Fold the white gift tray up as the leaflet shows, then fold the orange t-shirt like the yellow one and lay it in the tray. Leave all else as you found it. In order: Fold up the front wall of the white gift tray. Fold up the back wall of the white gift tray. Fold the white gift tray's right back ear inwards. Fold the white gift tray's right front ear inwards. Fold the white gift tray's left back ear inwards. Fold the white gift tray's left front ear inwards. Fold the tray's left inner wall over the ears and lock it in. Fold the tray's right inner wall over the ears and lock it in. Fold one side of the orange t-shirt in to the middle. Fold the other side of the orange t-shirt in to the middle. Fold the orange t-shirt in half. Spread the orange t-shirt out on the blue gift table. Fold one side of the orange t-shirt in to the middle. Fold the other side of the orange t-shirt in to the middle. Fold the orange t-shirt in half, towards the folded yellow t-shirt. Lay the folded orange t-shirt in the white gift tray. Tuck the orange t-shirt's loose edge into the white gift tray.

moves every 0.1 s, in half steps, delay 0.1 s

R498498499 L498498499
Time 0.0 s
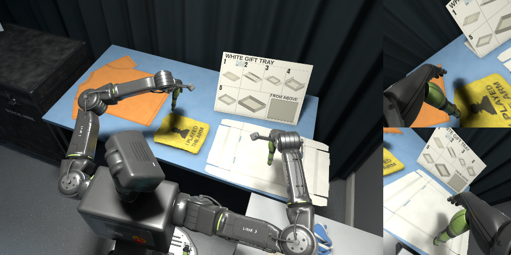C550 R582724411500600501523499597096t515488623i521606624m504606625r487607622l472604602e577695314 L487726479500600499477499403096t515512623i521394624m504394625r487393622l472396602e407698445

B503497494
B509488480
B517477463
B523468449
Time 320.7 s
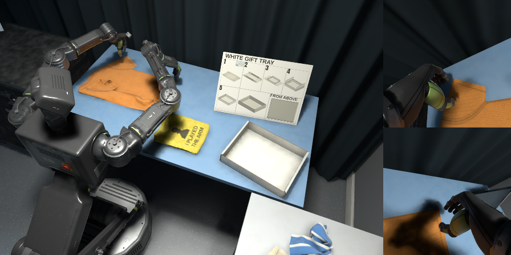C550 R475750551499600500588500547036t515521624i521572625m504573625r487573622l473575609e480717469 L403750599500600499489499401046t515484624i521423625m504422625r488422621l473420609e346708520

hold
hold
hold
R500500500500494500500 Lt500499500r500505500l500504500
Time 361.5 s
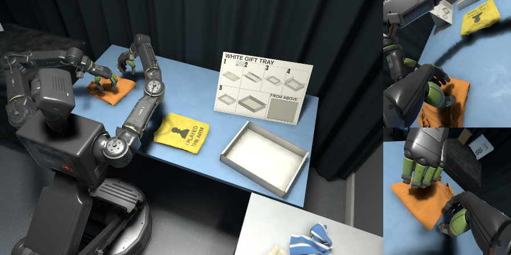C550 R418746550500600500403501525036t515521624i521572625m504572625r488573622l473575609e463714478 L397747518499600499403499478037t515479624i521427625m504428625r487427622l473425609e299709514

hold
hold
R500502496500504500500t500504500i500495500m500495500r500495500l500495500 L502502496t500495500i500504500m500504500r500505500l500504500
R500508496499508502500 L502508496500502500500
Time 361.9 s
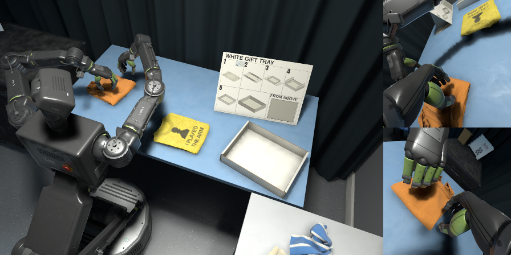C550 R419746550500600500403501525036t515521624i521572625m504572625r488573622l473575609e463714478 L397747518499600499403499478037t515479624i521427625m504428625r487427622l473425609e299709514

R500516496499514502500t500504500e522504490 L504516495m500504500l500504500
R501522494500518500500 L506522496502502501500i500499500m499500500
R502526492500522500500t501509498i500495499m500497499 L506526496t501490498i500504500m500502500
R502528492500522500500t500502500i500499500m500499500 L504526495500502500500t500497499i500501500m500501500
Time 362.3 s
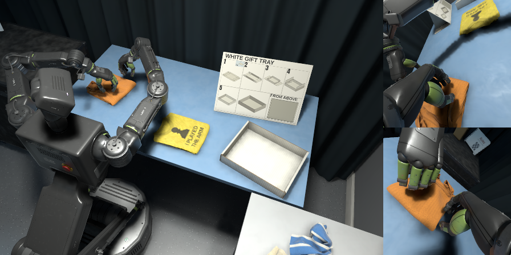C550 R419750550500600499406500534027t515525624i521567625m504567625r488568622l473570609e468715476 L398750517499600499402499479028t515474624i521431625m504432625r488432621l473430609e299710515

R499528493502522501500t500506499i500496499m500498499 L504526495t501491497i500505499m500503499
R499528493502524501500t499496501i500502500m500502500 L506528496501502498500t499505501i500500501m500500501
R501526494500524500500 L506528496m500500501
R501524494500520500500i500503501 L504524495500502500500i500499501e504506502
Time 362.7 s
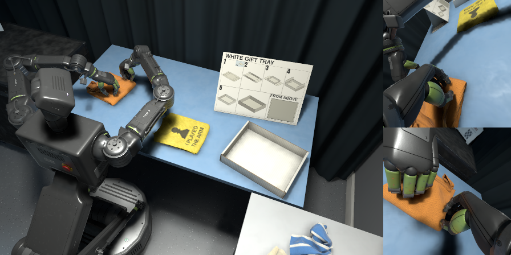C550 R418756549500600499414500550020t515530623i521564624m504566625r488568622l473570609e474718473 L399757517499600499402499480018t516467622i521434625m504434625r488432621l473430609e299714515

R501518494500514500500 L504518495
R500510496500510500500e508496493 L504510497500502500500
R499504497
hold
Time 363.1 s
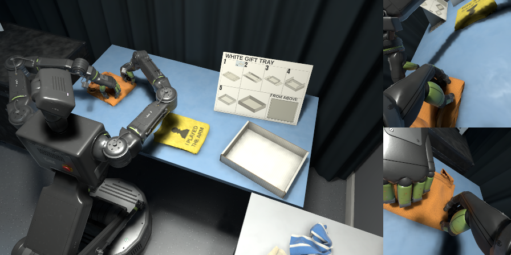C550 R418761548500600499420500560026t515526624i521567625m504568625r488568622l473570609e477718471 L400761517500600499402499481025t515473624i521433626m504433626r488432621l473430609e300715516

R501498498
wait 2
L499500497
R501500498 L499502497
R501502498 L501502498
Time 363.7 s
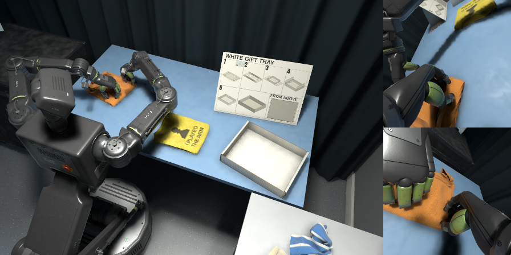C550 R418761548500600499420500561026t515526624i521567625m504568625r488568622l473570609e477718471 L400761517500600499402499482025t515473624i521433626m504433626r488432621l473430609e300715516

R501502498 L501504498
R501502498 Lm500499500
R499502497 L501502498
R500502496 L501502498
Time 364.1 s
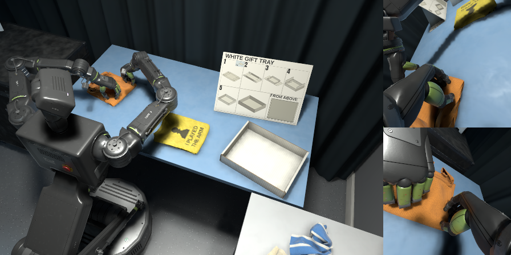C550 R418762548500600499420500561026t515526624i521567625m504567625r488568622l473570609e477718471 L400762517500600499402499482025t515473624i521433626m504433626r488432621l473430609e300715516

R502502496 L502504496
R501502498 Li500499499
hold
R499502497 L499500497
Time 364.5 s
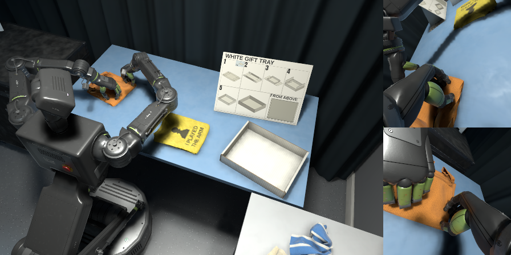C550 R418763548500600499421500561026t515526624i521567625m504567625r488568622l473570609e477719471 L400763517500600499402499481025t515474624i521434625m504433625r488432621l473430609e300716516

R501502498 L499502497
hold
R501500498 Li500499501
R501502498 L501500498m500500499
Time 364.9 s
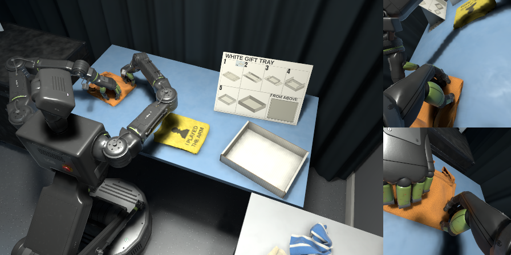C550 R418763548500600499420500561026t515526624i521567625m504567625r488568622l473570609e477719471 L399763516500600499402499482026t515474624i521433625m504433625r488432621l473430609e300716516

Rm500500501 L501502498
hold
Rt500500501
Lm500500501
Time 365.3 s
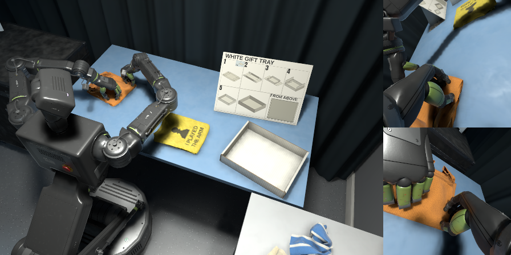C550 R418764548500600499420500561026t515526625i521567625m504567626r488568622l473570609e477719471 L400764517500600499402500482026t515474624i521433625m504433624r488432621l473430609e300716516

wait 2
Rt501500500
hold
R502502496i501501500 L501502498
Rt500499500
R501502498m500501500 L501502498i500500501
R499502497 L501504498
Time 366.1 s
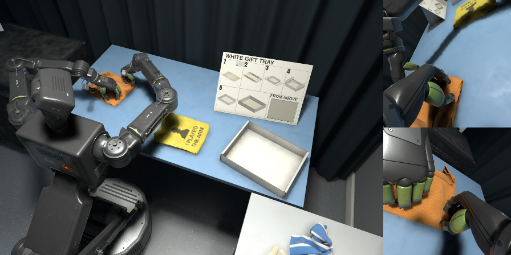C550 R419764548500600499421500561025t515527625i522567625m504567626r488568622l473570609e477719471 L400764517500600499402500482026t515474624i521433625m504433625r488432621l473430609e300716516

R499504497t500498500
Rt500499499i499501500 Li500499500m499499501
hold
Rt500499500
hold
Rt500501500i500499500m500499500r500495500l500495500
Rt500506499i500497500m500498500r500494500l500494500 Lm500498500
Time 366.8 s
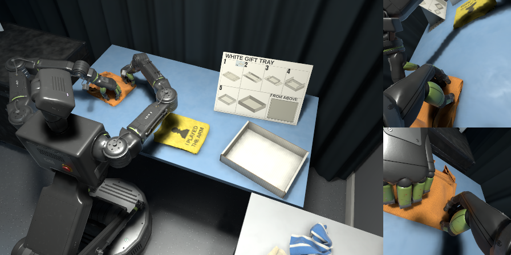C550 R418764548500600499420500561026t515526624i521567625m504567625r488568622l473570609e477720471 L400764517500600499402500482025t515474624i521433626m503433625r488432621l473430609e300716516

R502502496t501515496i500492498m500496498 Lt500496500i500506500m501505500r500505500l500505500
R504502495t503526491i500486496m500493497 L503502499
R507502494t504530487i499483494m500490497r500498500l500498500 L507504499t500496500i500507499r500505500l500505500
R505502494l500498500 L507504499t500496500i500507499m500505500r500505500l500505500
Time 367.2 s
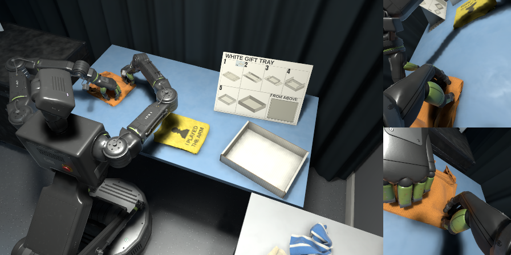C550 R419764548500600499421500561007t516540621i521560624m504563623r488562622l473564609e477720471 L400764517500600499402500482019t515471624i521437626m504436625r487436622l473434609e300716516

R505500494i499488496m500494499r500497500l500497500 L505502498t500496500i500506500m500505500r500505500l500505500
R507500494t503514493i500486495m501495499r500497500l500497500 L505502498t500496500m500504500r500505500l500505500
R507502494t503514494i500485495m501494499r500496500l500497500 L506504501t500495500i500505500m500504500r500505500l500505500
Rt503515493i500484494m501494498l500497500 L506504501t500495500i500506500m500504500r500505500l500505500
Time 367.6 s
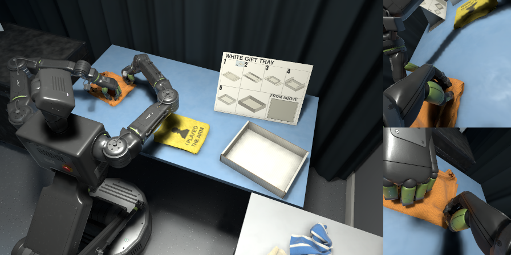C550 R420765547500600499420500561000t515549617i520558624m504557623r488559622l473561609e479720470 L401764517500600499402500482009t515467624i521444626m504442625r487442622l473440609e302716517

Rt503516492m500493498r500497500l500497500 Lt500494500i500506500m500504501r500505500l500505500
R501504498t503517491i499483493m500493497r500497500l500497500 L501504498t500494500i500506499m500504501r500505500l500505500
Rl500497500 Lt500493499m500505500r500505500l500505500
Rt503517491i498482493m500494498r500498500 Lt500491499m500506499r500505500l500505500
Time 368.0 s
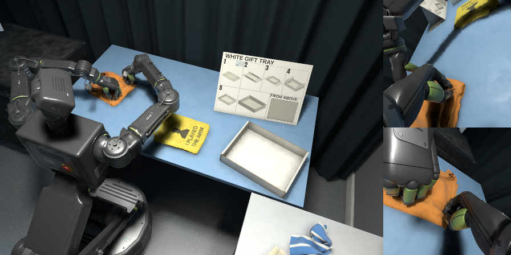C550 R420765547500600500420500561000t516550618i522558624m504555623r488555622l473557609e479720470 L402764517500600499402500482001t515464625i521449626m504447626r487448622l473446610e303716517

Rt503518491 Lt500491498i500504499m500502499
Rt503518490i498482493m500493498r500499500l500499500 Lt502477491i499511495m500505497
Rt503519489i499481492r500498500l500498500 Lt504464483i498519491m501509495
Rm501493497 Lt505460478i497522489m501511494
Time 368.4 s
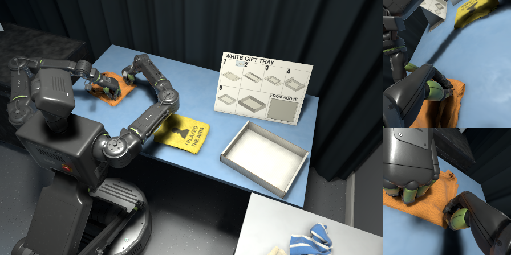C550 R420765546499600500420500561000t515550619i520558625m504554623r488553622l473555609e479720470 L402764517500600499402500482000t515463626i522450626m504449626r487452622l473451610e303716517

Rt504520489i499480492m501493497r500498500
Ri497481492l500499500
L501504498
Rm500495498r500499500l500498500
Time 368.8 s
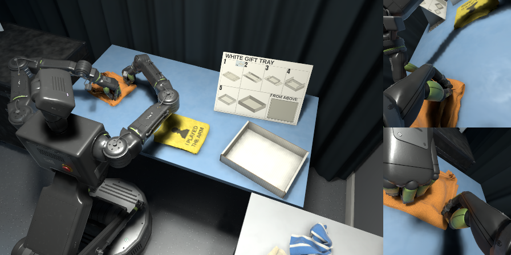C550 R420765547500600499420500561000t516554617i524552624m505550622r488551622l473553609e479720470 L402764517500600499402500482000t514461625i521450626m504450625r487453622l473451610e303716517

hold
Rr500499500
hold
Rt503512493i496487494m500497498r500501500l499501500
R502500496t501496501i497497498m500506501r499509501l498509501 L499502497
R502496496t500476506i498513501m500515502r500516500l499516501 L499498497
R503490499t501469507i499518501m499520502r500519500l501521500 L501494498
